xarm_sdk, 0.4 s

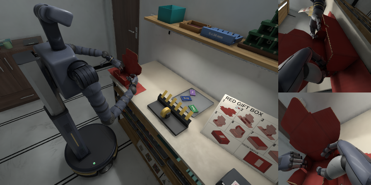R 531 -35 71, 14 97 -21, 99 -12 10, 34, tips 18 22 125, 23 70 126, 8 73 125, -10 40 66, -22 39 60. L 568 135 45, 51 -11 -85, -2 99 -14, 0, tips 15 -39 123, 22 -50 125, 6 -52 125, -10 -43 56, -22 -42 51. Base. Camera -146 -823 807, 53 52 -67, 71 -70 2
right.set_servo_cartesian([531.4, -34.7, 71.4, 155.1, -76.5, 107.3])
right.set_gripper_position(300)
right.move_thumb(18.2, 22.3, 124.6)
right.move_index(23.5, 69.7, 125.6)
right.move_middle(8.0, 72.8, 125.2)
right.move_ring(-9.8, 40.5, 66.1)
right.move_little(-21.6, 38.6, 59.7)
left.set_servo_cartesian([568.1, 135.3, 45.2, -170.6, 30.4, -174.2])
left.set_gripper_position(0)
left.move_thumb(14.5, -39.0, 122.8)
left.move_index(22.4, -49.6, 124.7)
left.move_middle(6.4, -51.8, 124.5)
left.move_ring(-10.1, -43.3, 55.7)
left.move_little(-21.9, -41.7, 50.5)
base.move(0.0, 0.0, 0.0)

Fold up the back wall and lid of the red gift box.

right.set_servo_cartesian([525.0, -35.7, 58.3, 170.3, -77.9, 92.5])
right.set_gripper_position(211)
right.move_thumb(16.1, 32.2, 122.7)
right.move_index(23.0, 63.2, 124.5)
right.move_middle(6.3, 67.2, 124.4)
right.move_ring(-9.8, 40.5, 65.2)
right.move_little(-21.4, 38.6, 59.6)
left.set_servo_cartesian([570.2, 136.0, 39.4, -171.0, 29.8, -174.4])
left.move_thumb(23.5, -69.2, 107.3)
left.move_index(17.4, -26.6, 110.7)
left.move_middle(5.2, -41.1, 118.7)
left.move_ring(-10.3, -43.5, 55.5)
left.move_little(-21.5, -41.7, 50.5)
